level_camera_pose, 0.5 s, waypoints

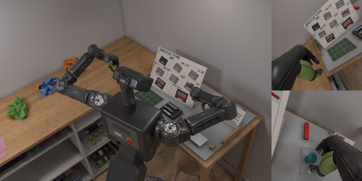R 335 1363 1256, 1 100 0, 94 -1 33, 30, tips 15 15 124, 16 78 125, 7 44 74, -10 40 66, -21 39 60. L -260 1122 1445, 1 100 0, -79 1 -62, 5, tips 15 -32 124, 16 -62 126, 6 -43 74, -10 -40 66, -21 -39 60. Base. Camera 1438, -7 67 73, 99 11 0
R584841564501600500594499533030t500500500i500500500m500500500r500500500l500500500 L435780611501600500421501438005t500500500i500500500m500500500r500500500l500500500 B500500500

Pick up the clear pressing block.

Rr500500499l499500499 Lr500500499
